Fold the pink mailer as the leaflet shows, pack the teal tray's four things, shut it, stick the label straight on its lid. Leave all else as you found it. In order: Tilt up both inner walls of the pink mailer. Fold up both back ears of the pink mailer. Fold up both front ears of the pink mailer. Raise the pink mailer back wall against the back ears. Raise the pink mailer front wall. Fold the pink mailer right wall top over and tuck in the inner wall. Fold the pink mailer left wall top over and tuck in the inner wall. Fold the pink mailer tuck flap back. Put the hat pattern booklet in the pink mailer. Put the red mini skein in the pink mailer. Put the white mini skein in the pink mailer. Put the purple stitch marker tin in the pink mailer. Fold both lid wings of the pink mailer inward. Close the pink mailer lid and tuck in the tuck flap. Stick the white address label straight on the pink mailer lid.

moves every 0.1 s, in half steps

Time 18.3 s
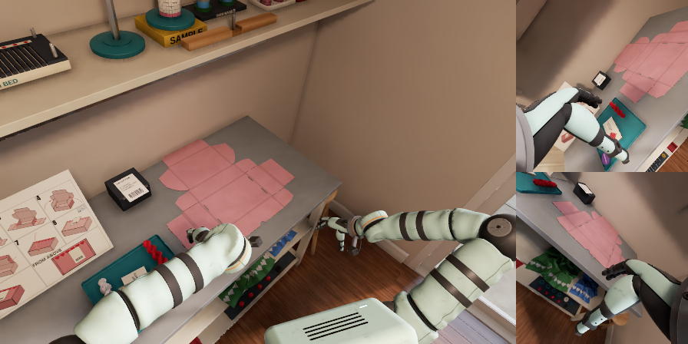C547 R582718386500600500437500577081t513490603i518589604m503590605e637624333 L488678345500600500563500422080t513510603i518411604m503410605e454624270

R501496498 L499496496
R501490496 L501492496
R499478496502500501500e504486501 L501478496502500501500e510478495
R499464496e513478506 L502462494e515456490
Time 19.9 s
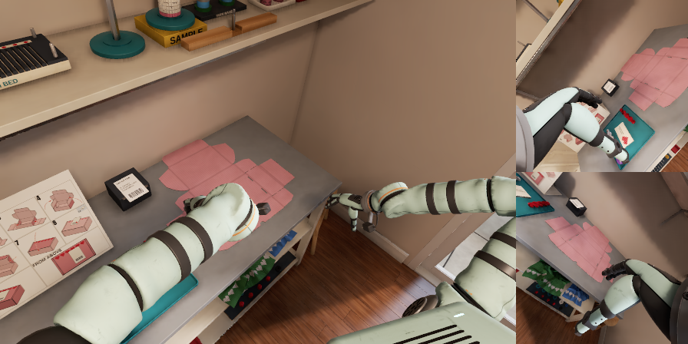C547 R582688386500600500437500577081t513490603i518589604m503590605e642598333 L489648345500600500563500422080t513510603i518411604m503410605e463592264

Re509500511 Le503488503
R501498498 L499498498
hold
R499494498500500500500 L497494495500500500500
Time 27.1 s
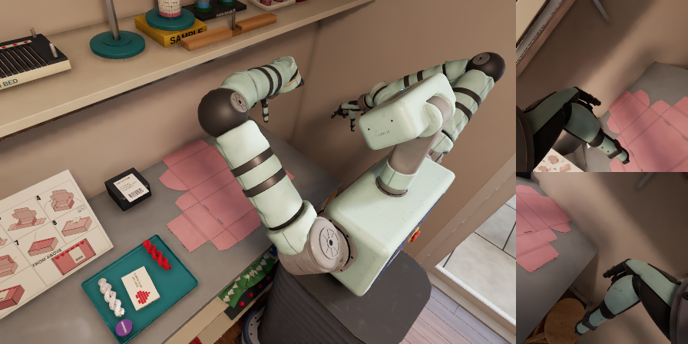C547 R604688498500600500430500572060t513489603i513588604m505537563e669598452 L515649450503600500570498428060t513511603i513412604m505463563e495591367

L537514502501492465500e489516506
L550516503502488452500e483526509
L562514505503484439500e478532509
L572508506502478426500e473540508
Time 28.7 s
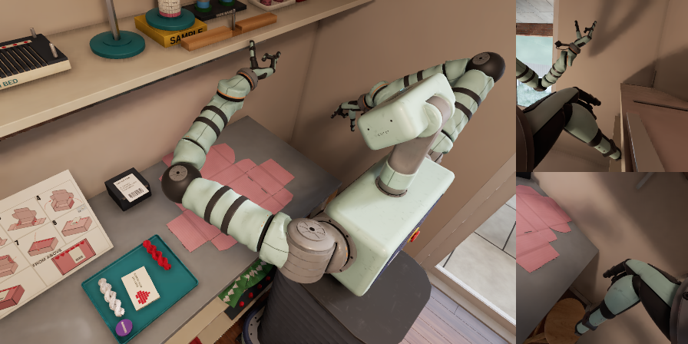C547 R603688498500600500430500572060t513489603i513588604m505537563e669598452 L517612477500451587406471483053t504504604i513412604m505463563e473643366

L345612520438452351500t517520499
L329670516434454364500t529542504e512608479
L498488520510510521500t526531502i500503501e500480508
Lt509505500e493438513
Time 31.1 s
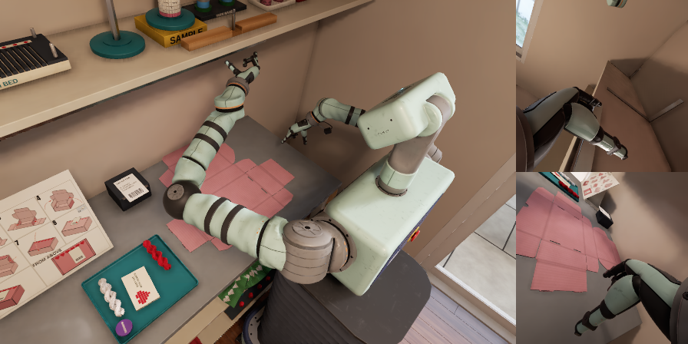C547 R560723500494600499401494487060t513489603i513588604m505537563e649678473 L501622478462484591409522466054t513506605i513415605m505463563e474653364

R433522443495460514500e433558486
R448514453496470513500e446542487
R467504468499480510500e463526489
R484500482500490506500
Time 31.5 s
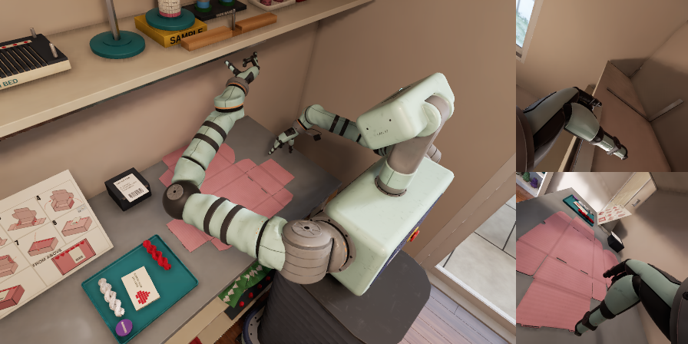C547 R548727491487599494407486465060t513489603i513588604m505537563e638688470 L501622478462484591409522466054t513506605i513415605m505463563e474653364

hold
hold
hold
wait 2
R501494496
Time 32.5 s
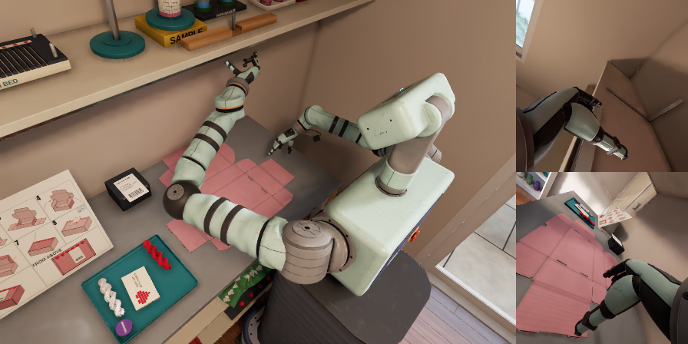C547 R547727489485599494409484463060t513489603i513588604m505537563e638688470 L501622478462484591409522466054t513506605i513415605m505463563e474653364

R507522504t500506501i500493500 L479492513t500495499i500505498
R507528504t500509499i500488493 L478492517t500491495i500511491
R507528504t500512495i500489491 L478492517t500489490i500511489
R507526504t500513488i500489487 L478492517t500490487i500510487
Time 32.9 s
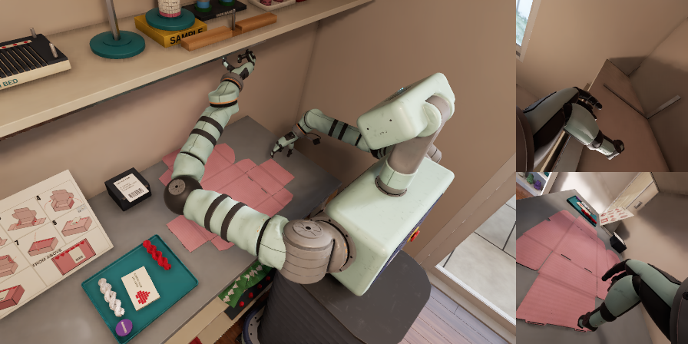C547 R549733491485599494409484463044t513499603i513575600m505537563e638690468 L496621483462484591409522466039t513497601i513427599m505463563e474650366

R507526504t500511488i500491491 L476492516t500490489i500508492
R506526503t500510491i500497495 L478490515t500496494i500503496
R507526504t500504496i500497498 L478490515t500497497i500503499
R507526504t500503498 L476492516t500499499i500502500
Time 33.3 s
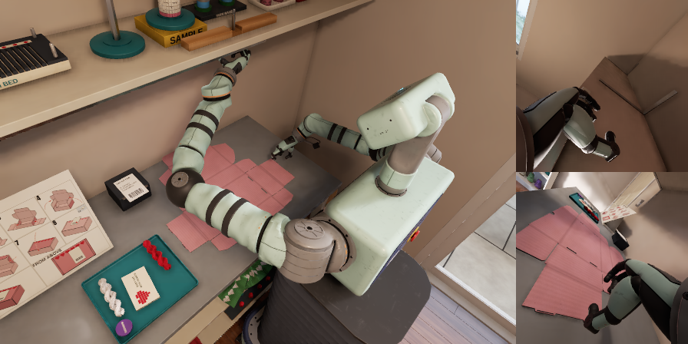C547 R550739492485599494409484463029t513511592i513568592m505537563e637693466 L492620486462483591409522466028t513489591i513433591m505463563e475647368

R507526504t500502499i500499499 L478492517t500496499i501506499m500500499
R507526504t500506499i500496499m500500498 L478492517t500498500i500501500
R507524504t500501500i500498500m500500499 L479492516i500499500
R504514501t500504500i500495500m500500498 L487494507
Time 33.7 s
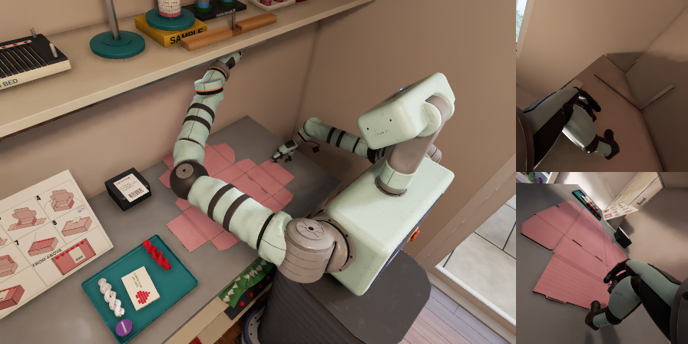C547 R551746494485599494409484463024t513515590i513565591m505537562e636695465 L487619491462483591409522466024t513487590i514437591m505463562e477643372

Rt500498500i500501501m500500501 Lm500500501
L500496494
hold
hold
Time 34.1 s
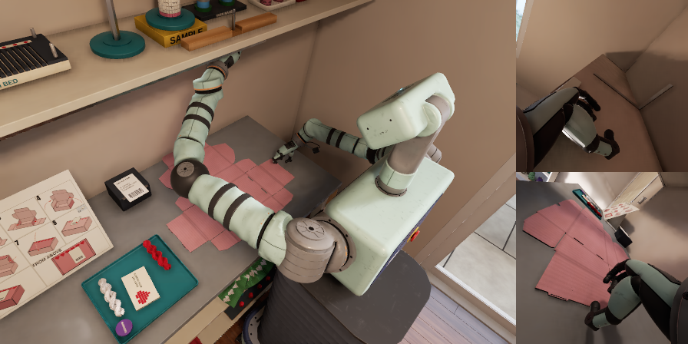C547 R552747494485599494409484463025t513513590i513565592m505537562e635695465 L486619492462484591409522466025t513487590i513435591m505463563e477643372

hold
L501496496
L503494494
hold
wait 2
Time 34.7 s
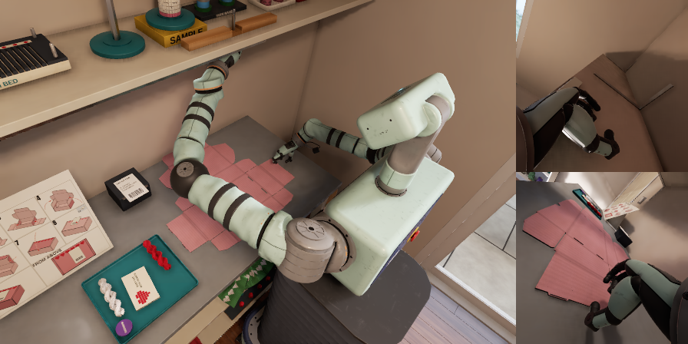C547 R552747494485599494409484463025t513513590i513565592m505537562e635695465 L486618492462484591409522466025t513487590i513435591m505463563e477643372

L491524486494496489500
L481550476490492476500
L477554469488490472500
L477552466487490473500
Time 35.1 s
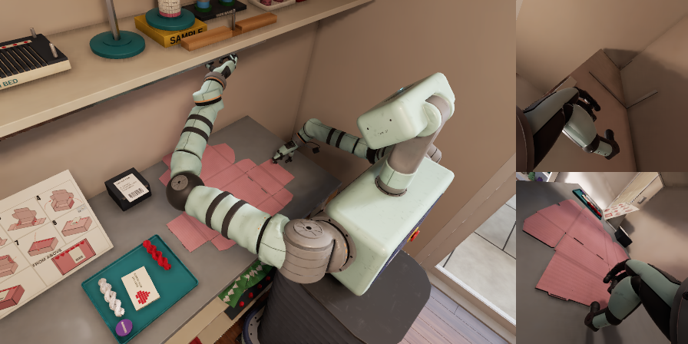C547 R552747494485599494409484463025t513513590i513565592m505537562e635695465 L482629487455498589416534458025t513487590i513435591m505463563e475649367

L480554466484492473500
L481560465481492476500
L480566464480492478500
L478570462478492476500
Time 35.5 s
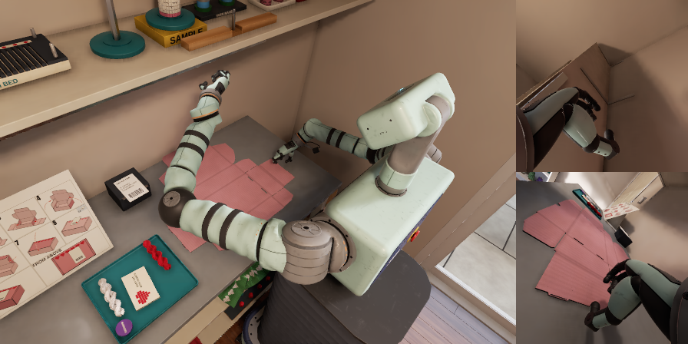C547 R552747494485599494409484463025t513513590i513565592m505537562e635695465 L477644480451519585426542448025t513487590i513435591m505463563e472655360

L478574459476492476500
L478576457474494478500
L478578454473494479500
L479574455474494481500
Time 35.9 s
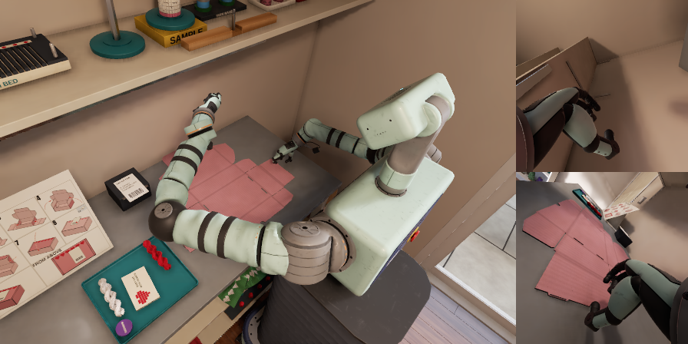C547 R552747494485599494409484463025t513513590i513565592m505537562e635695465 L473660471451540578435542437025t513487590i513435591m505463563e469655350

L487546471484496488500
L497514489
L500498497499500499500
L501496499
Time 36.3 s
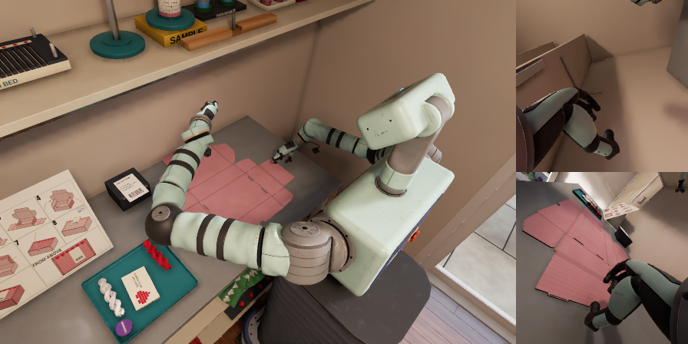C547 R552747494485599494409484463025t513513590i513565592m505537562e635695465 L471667468453548574438542433025t513487590i513435591m505463563e468654347

hold
L493506493497498497500e501508501
L473528482491488492500e503524491
L450560463480478483500e504540479
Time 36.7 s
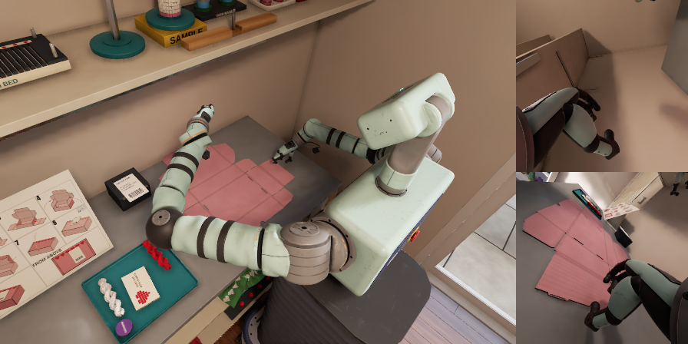C547 R552747494485599494409484463025t513513590i513565592m505537562e635695465 L466672465451554568444541427025t513487590i513435591m505463563e468656346

L433596437467474474500e507556467
L431630411456474465500e512572453
L446652383448480458500e519578443
L471654363447490454500e526578436
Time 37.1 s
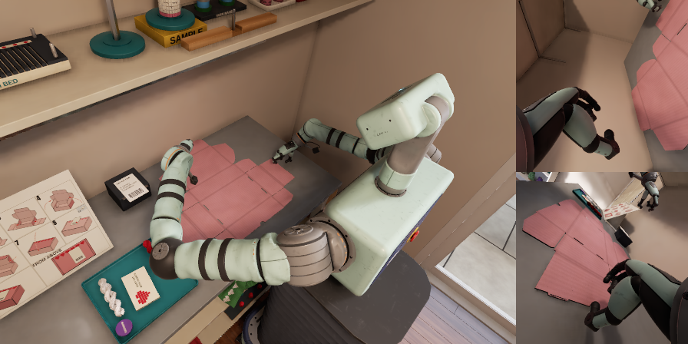C547 R552747494485599494409484463025t513513590i513565592m505537562e635695465 L454703443462585536467524409025t513487590i513435591m505463563e470671336

L499640354453502451500e531574430
L520616355462514450500e534564433
L530584371475518454500e533550440
L531556396485518463500e530536451
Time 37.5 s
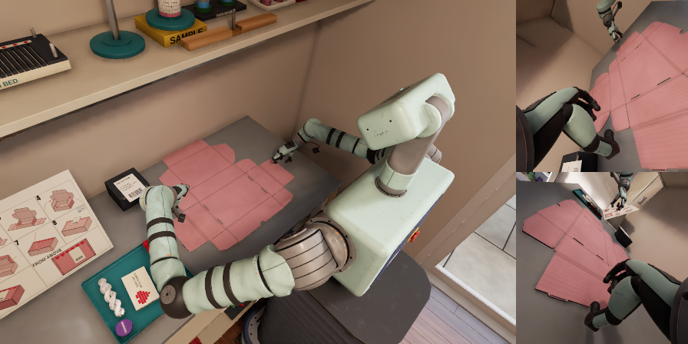C547 R552747494485599494409484463025t513513590i513565592m505537562e635695465 L458725416493598517465514407025t513487590i513435591m505463563e477685320

L524532429494514475500e521524467
L514512463498508487500e511512486
hold
hold
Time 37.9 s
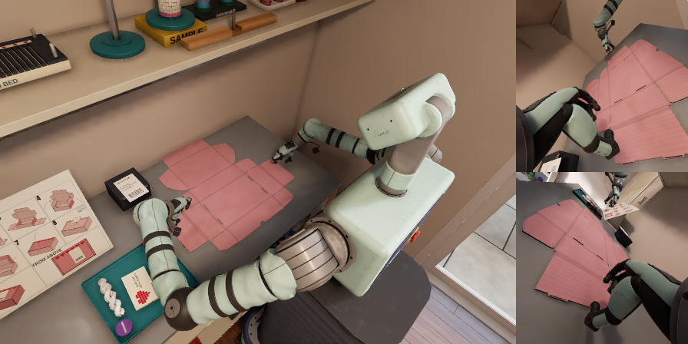C547 R552747494485599494409484463025t513513590i513565592m505537562e635695465 L462729406506599515460516410025t513487590i513435591m505463563e481688315

hold
L501498499
hold
L501500499
L496524493
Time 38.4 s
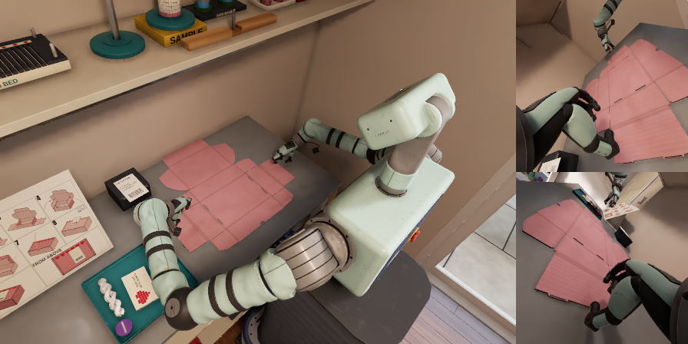C547 R552747494485599494409484463025t513513590i513565592m505537562e635695465 L462730406506599515460516410025t513487590i513435591m505463563e481688315

L490556487
L487572485
L486574483
L490550487
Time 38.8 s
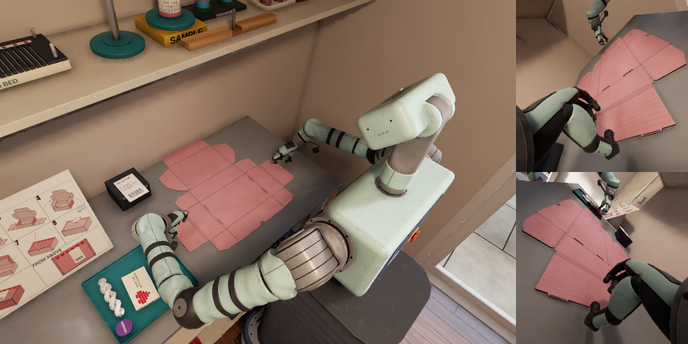C547 R551747494485599494409484463025t513513590i513565592m505537562e635695465 L459746403507599515460516410025t513487590i513435591m505463563e485694318

hold
L501498499
hold
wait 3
L500496500
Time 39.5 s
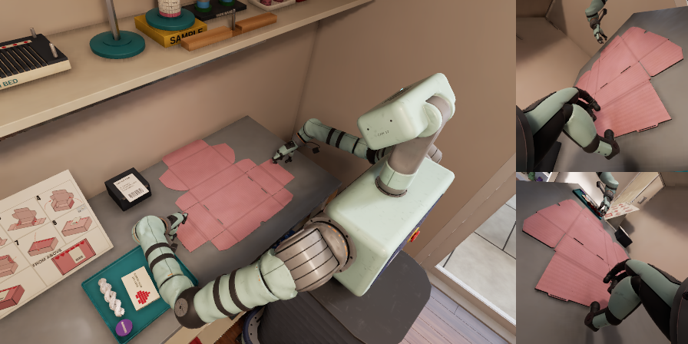C547 R552747494485599494409484463025t513513590i513565592m505537562e635695465 L458747403506599515460516410025t513487590i513435591m505463563e485694318

hold
hold
R499520499 L503520503499500499500
R497540497 L504540504
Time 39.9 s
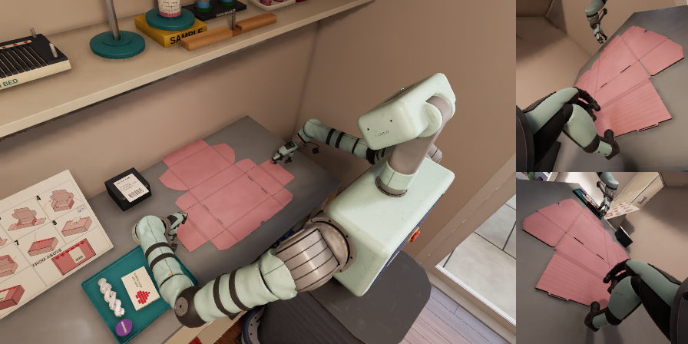C547 R551749494485599494409484463025t513513590i513565592m505537562e634695464 L458749403507599514460516410025t513487590i513435591m505463563e485695320

R499538499 L503538503
R500524500 L503524500
R501510499 L501510499
Rt501500501
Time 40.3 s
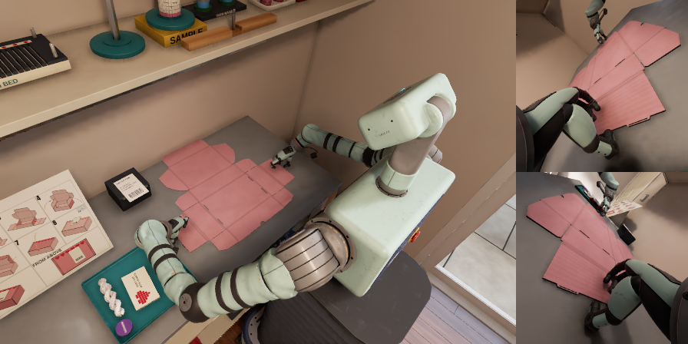C547 R551754494485599494409484463025t513513590i513565592m505537562e631697463 L458754404507599514460516410025t513486590i513435591m505463563e487697323

hold
Rt502499501
R499504499t501499501 L503504500t501501501
R493504493 L507504504
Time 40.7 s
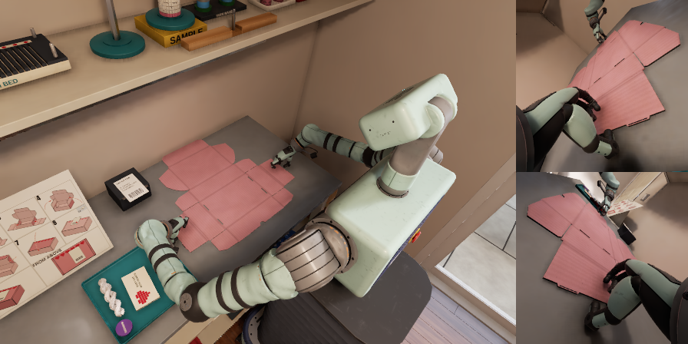C547 R551754494486599494408485463025t513514590i513565592m505537562e631697463 L458754404506599514460515409024t513486590i513435591m505463563e487697323

R490502487 L510502510t501502501
R493502490 L510502510
L509500506
R497490494 L507490504
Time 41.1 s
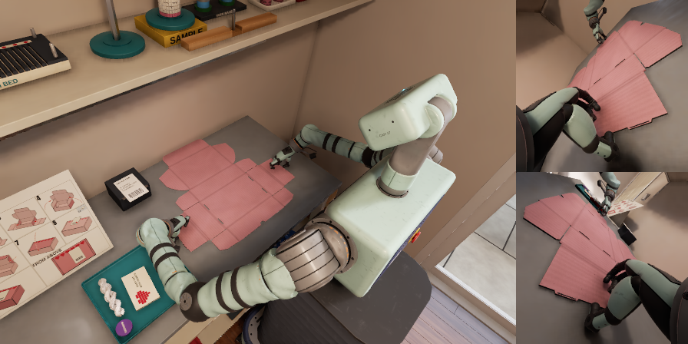C547 R550754493486599494408485463026t513512591i513565592m505537562e631697463 L459754405506599513460515409027t512489591i513435591m505463563e487697323

R496476493 L507476504t502498500
R493462490 L510462507
R490456485t502503499 L516456510t503496499
R484454479 L521454515t503495498
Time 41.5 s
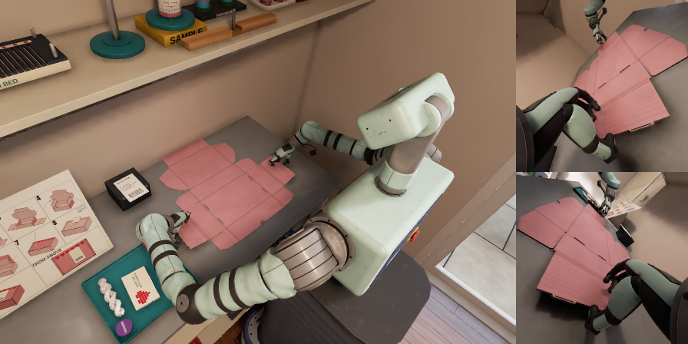C547 R549748492486599494409485463029t511510592i513565592m505537562e633696464 L460748406506599513460515409029t511491592i513435591m505463563e485695320

R477456475t504505498 L524456521t504494498
R473462471t505506497 L530462526t505493497
R470470468t505507497 L534470531
R465480464 L537480533t506494498
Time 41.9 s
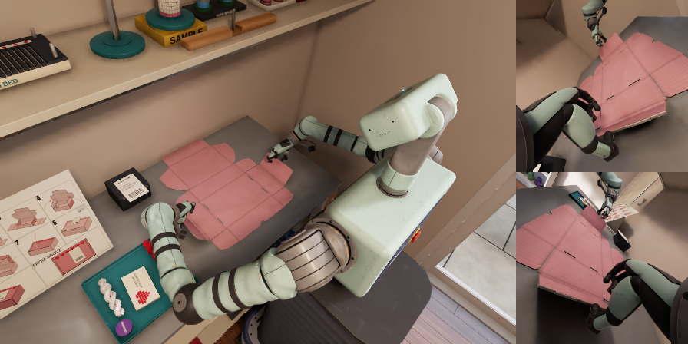C547 R545740488486599495409485462027t512511591i513565592m505537562e633693466 L464740409506599514460515410026t512488590i513435591m505463563e483693320

R467486465t505504498 L534486533
R478478476 L522478521
R487468493t503500500 L509468511t503500500
R475476520499504501500t499498502 L482476527503496500500t498502501
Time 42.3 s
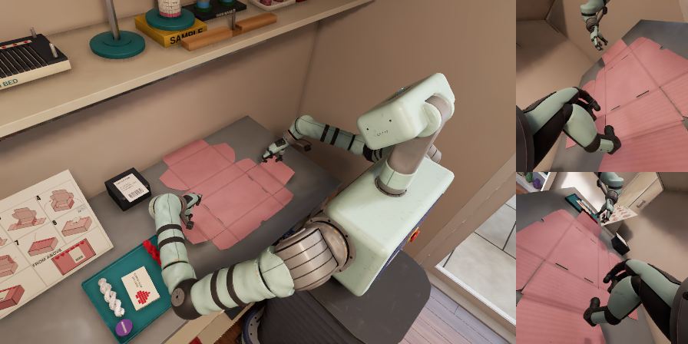C547 R539734483486599494408485463022t517517588i513565592m505537562e632693467 L469734415507599513460515409022t517483589i513435591m505463563e482692322

R453494540500508503500t498497502 L458492549503492500500t497503501
R440504553501508501500t497497502 L447504560501490499500t496503501
R436508558500508500500 L446510565501490501500t498502501
R440518553501510501500t498499500 L447518563501490501500
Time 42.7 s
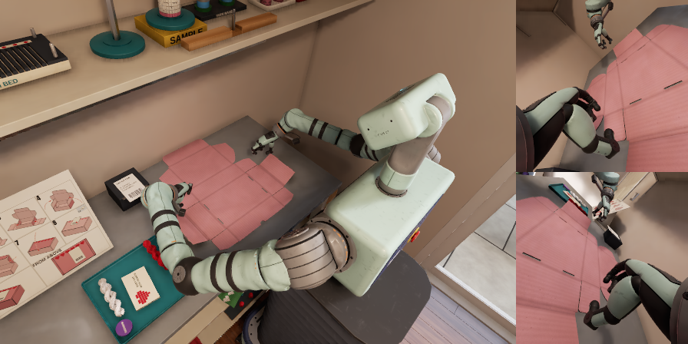C547 R529735493485599494407484467024t515514591i513565592m505537562e616690469 L460735426507599515465516408024t514486590i513435591m505463563e481689338

R447532543501510501500 L456530554501490501500
R465552525501510501500 L476552533501490501500
R485564507501510501500 L495566514501490501500
R499544499 L503544503
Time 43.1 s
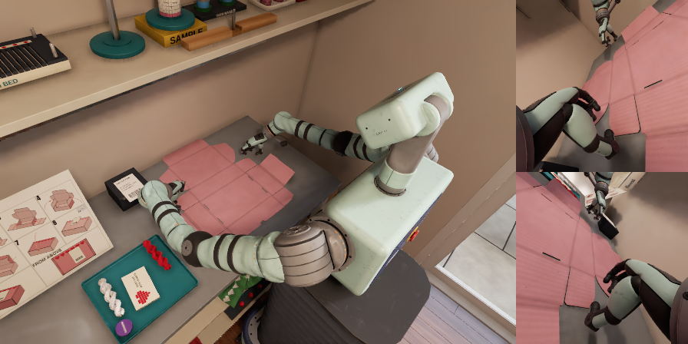C547 R518744501484598494405483474025t513513590i513565592m505537562e600688466 L452744436506598516472517406025t513487590i513435591m505463563e485688353

hold
R503498497
hold
hold
hold
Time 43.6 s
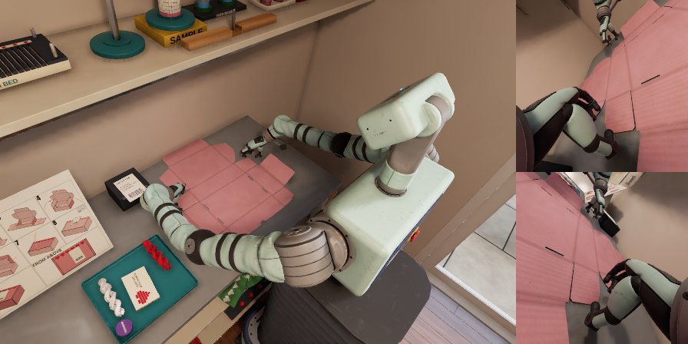C547 R518749501483598495405483475025t513513590i513565592m505537562e599688465 L452748436505598516473517405025t513487590i513435591m505463563e486688354

hold
L503496497
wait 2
R501508499 L504510499
R500522497 L506522500
